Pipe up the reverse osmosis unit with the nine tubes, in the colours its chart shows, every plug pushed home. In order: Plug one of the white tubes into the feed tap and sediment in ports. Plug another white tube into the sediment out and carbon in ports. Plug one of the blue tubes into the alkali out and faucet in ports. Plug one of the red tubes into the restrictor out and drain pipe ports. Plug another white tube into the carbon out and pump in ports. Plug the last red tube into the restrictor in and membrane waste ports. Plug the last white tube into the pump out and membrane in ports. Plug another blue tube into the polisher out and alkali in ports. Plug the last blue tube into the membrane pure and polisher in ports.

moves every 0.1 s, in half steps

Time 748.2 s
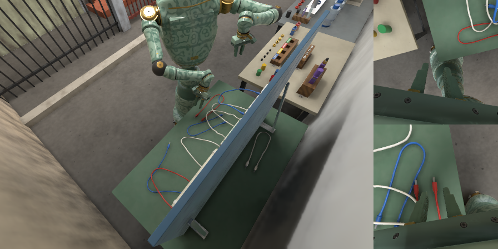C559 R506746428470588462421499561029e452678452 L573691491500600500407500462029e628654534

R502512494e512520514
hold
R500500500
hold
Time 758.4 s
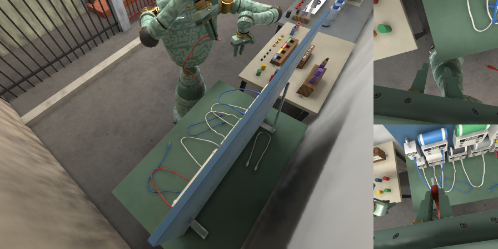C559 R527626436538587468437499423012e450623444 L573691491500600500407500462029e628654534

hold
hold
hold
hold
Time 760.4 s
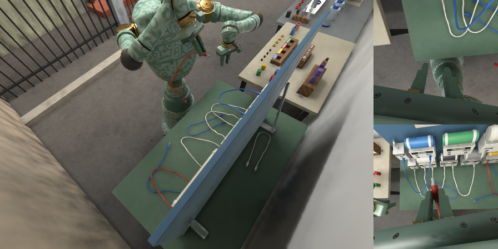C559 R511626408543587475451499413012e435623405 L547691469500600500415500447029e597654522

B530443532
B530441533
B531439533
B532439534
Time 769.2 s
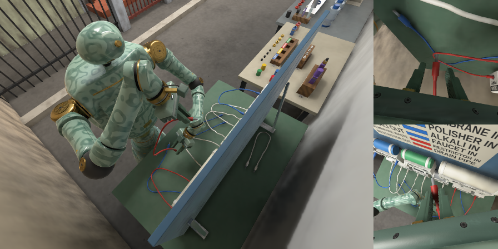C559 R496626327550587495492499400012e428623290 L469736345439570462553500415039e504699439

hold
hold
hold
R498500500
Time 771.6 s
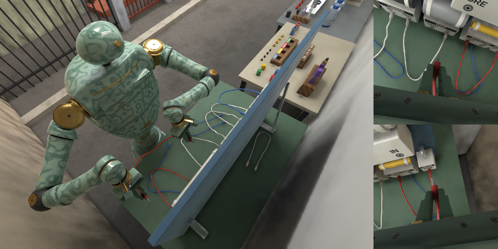C559 R445695277533591473437500422012e361666273 L492698345529594480443500418012e522661411

R490510492 L514478502488518484500
R496504498 L508486500492512490500
hold
L500498500500502498500
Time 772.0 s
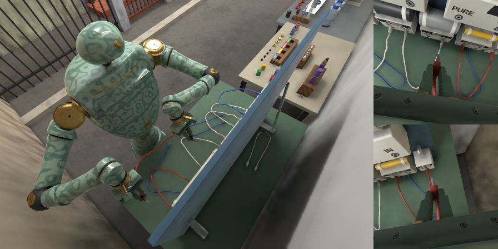C559 R444696277532591473437500423012e359666274 L494696345533590473437500422012e523662413

R500498500
hold
hold
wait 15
R504512504 L498508502498500498500
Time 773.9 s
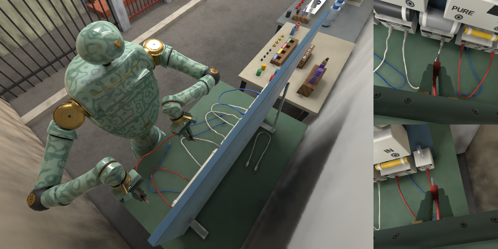C559 R444696276532591473437500423012e359666274 L494696345533590473437500423012e523662413

R510526508500500498500 L498514502494500494500
R520550516498500496500 L500520500494502492500
R530572524e520560522 L500518500494502492500
R538592527498500496500 L500514502494500494500
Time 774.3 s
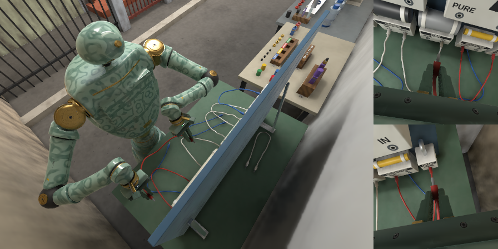C559 R449709280534590472436500423012e362674276 L494700345538587469436500423012e522666414

R543604531496500496500 L500508502
R545610533496500494500
R547608533496500494500
R546602527496500494500
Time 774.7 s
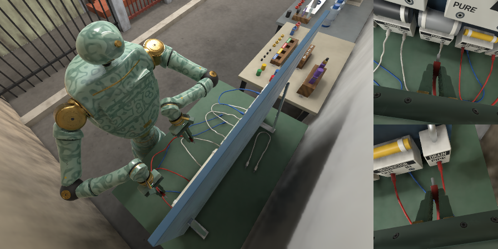C559 R459732287536588470436500423012e368689285 L494701345538587468436500423012e521667415

R548594521
R544580513498500496500
R540562507498500496500
R528542504498498496500
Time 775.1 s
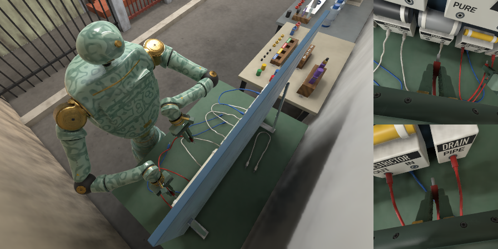C559 R468748289538587468436500423012e375698292 L494701345538587468436500423012e521667415

R518524502
R508510502
R502502500
hold
hold
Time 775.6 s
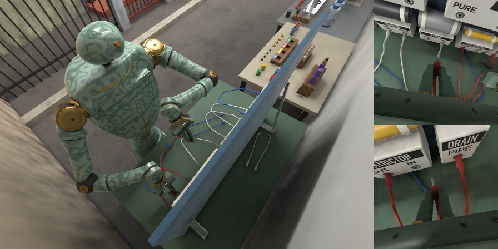C559 R469750289539586468437500423012e377699294 L494701345538587468436500423012e521667415

R510504504
R524512510
R538518517498502500500
R544520517
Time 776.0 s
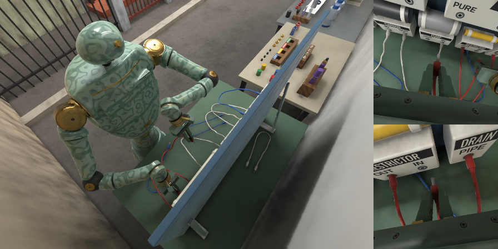C559 R475754292538586468436500423012e382701296 L494701345538587468436500423012e521667415

R538512507e538502507
R528504496
R520500488
R518498488
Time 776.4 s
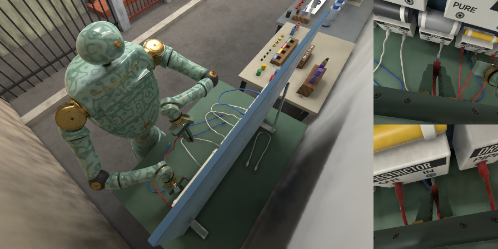C559 R481755290538586467436499423012e388701297 L494701345538587468436500423012e522667415

R518498488
R516498488
R512500488
R512500488
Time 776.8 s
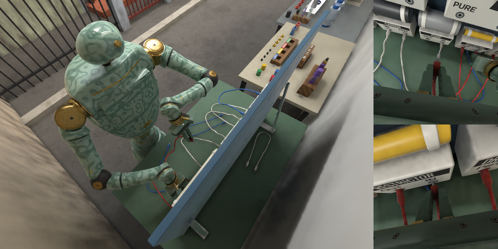C559 R484755289538587468436500423012e391700297 L494701346538587468436500423012e522667415

hold
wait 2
R508498492
R510496492500500500500
R512494490502500502500
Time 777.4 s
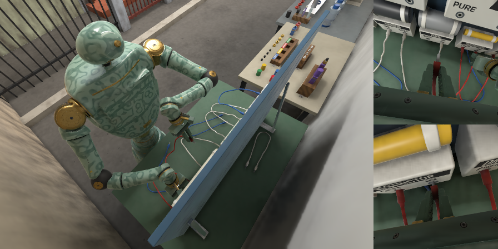C559 R484755289537588469436500423012e392700297 L494701346538587468436500423012e522667415

R518494486502500502500
R522496484502500500500
R522496484498500496500
R520498484492500492500
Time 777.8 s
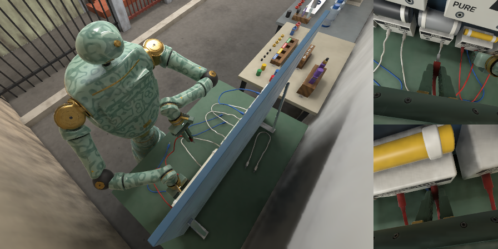C559 R485755288535589471436500423012e395699297 L494701346538587468436500423012e522667415

R514500486490500486500
R514502486488500484500
R512502486490500488500
R512504486
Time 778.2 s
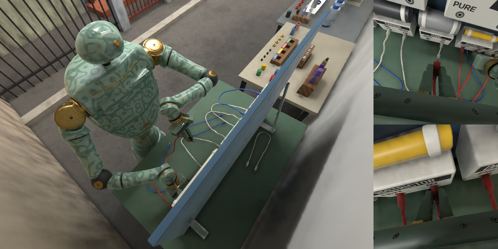C559 R485755287540585467436500423012e392700297 L494701346538587468436500423012e522667415

R514502488500500498500
R514500488502500502500
R514500488502500502500
hold
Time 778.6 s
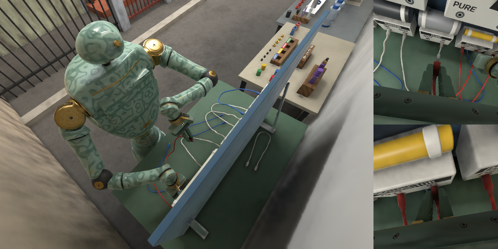C559 R485755287538587469437500423012e393699297 L494701346538587468436500423012e522667415

hold
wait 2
R506500494
R498498500498502496517
hold
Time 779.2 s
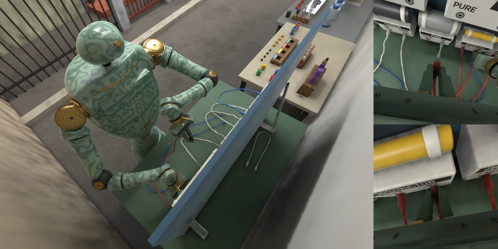C559 R485755287538587468436500423014e392700297 L494701345538587468436500423012e522667415

R498498502498500498500
hold
R498498502
R496492502 L500500500
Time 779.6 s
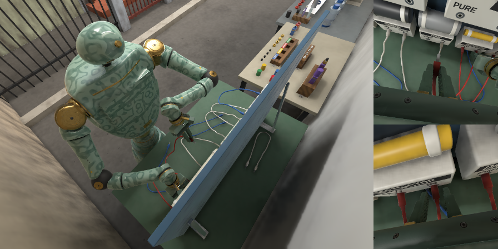C559 R485754288539586468436500423029e392700297 L494701345538587468436500423012e522667415

R490482506 L500500498
R478462512500500502500 L496496486e494504486
R464446517502500504500 L492490470e487500468
R446430515506500506500e464484475 L487484442e479492446
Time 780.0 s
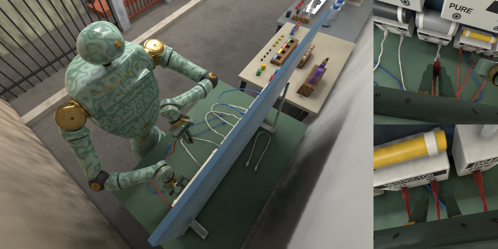C559 R480747290538587468436500423029e388700295 L493700342538587468436500423012e520667412

R428420509508500510500 L485478416e469488428
R412418499512500516500 L482482402500500500500e459496423
R402422494514500520500 L486492400
R398422492516500522500 L493506414
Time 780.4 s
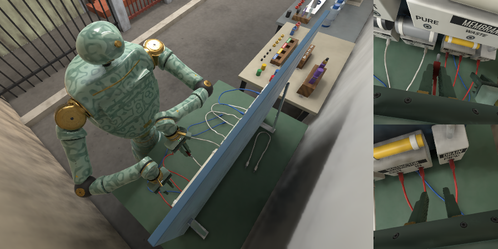C559 R463730290530592475436500423029e378693288 L490697323539587470437501422012e512666396

R396422492516500522500 L497516434498502502500
R396420492516498522500 L501516460
R396420492516500522500 L502512478
R396420492516500522500
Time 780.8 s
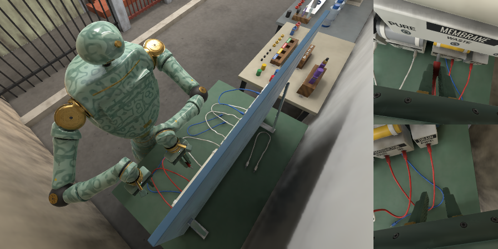C559 R442713288517598486437500423029e365677277 L490700312537587469436500423012e506668390

R396422490516500522500
R406430491516500522500
R420438493514500518500 L500500500
R440454495510500514500
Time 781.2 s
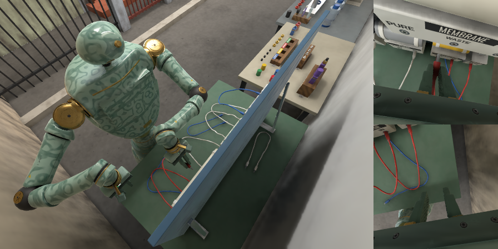C559 R422698286504600497437500423029e351658274 L490701312538587468436500423012e506669390

R460472497506500510500
R482486500
R494496500502500502500
hold
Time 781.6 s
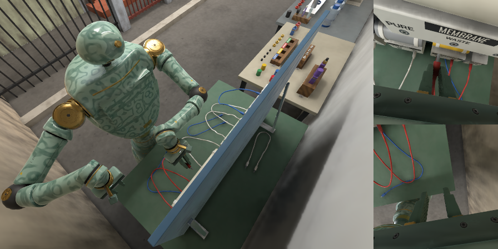C559 R417694286500600499437500422029e347654274 L490701312538587468436500423012e506669390

hold
L496504490
R500498502 L494512478
L489520466
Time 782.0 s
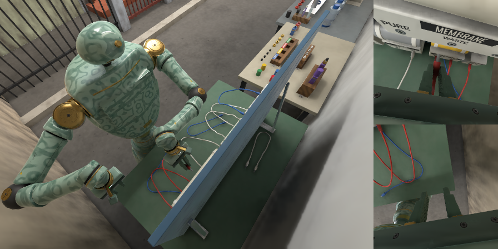C559 R417694286500600500437500423029e347654274 L490702310538587469436500423012e504669388

L491522462500500498500
L501514468
L510506478500500500500
L516500484
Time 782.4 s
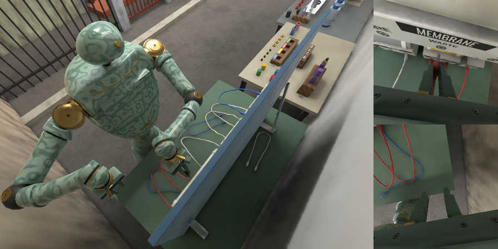C559 R417694286500600500437500422029e347654274 L490705303538587469437501423012e500669384

L518500486
L518500488
L516498488
L514498492
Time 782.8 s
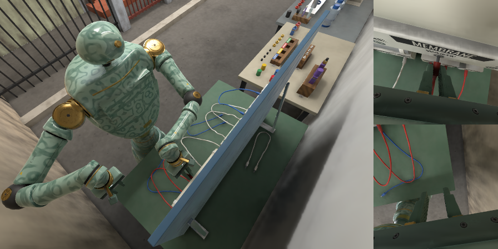C559 R417694286500600500437500423029e347654274 L493706300538587469436500423012e499668383

L514498492
hold
hold
hold
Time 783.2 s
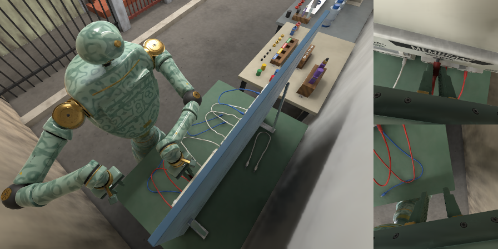C559 R417694286500600500437500423029e347654274 L494705299537588469436500423012e499668383

hold
hold
L510500494496500496500
L512500492494500492500
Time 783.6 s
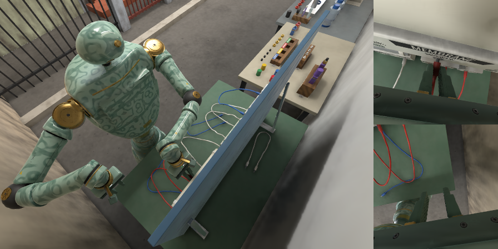C559 R417694286500600499437500423029e347654274 L494705299538587468436500423012e499668383

L518502488492500490500
L522502484492500490500
L524502482496500494500
L524502482500500500500
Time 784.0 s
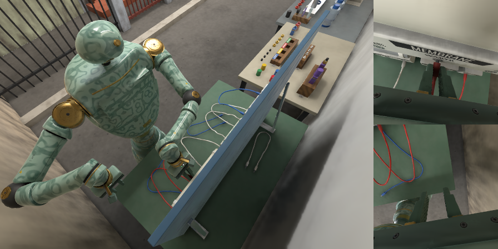C559 R417694287500600499437500423029e347654274 L494705298540585467437500423012e499668383

L520502486504500506500
L518504488504500506500
L516504488
L510504492500500500500
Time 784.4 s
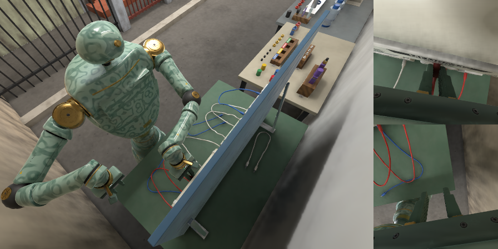C559 R417694286500600499437500423029e347654274 L495705297537588470437500423012e498667382

hold
hold
L504502498498500498500
L498500502496500496518
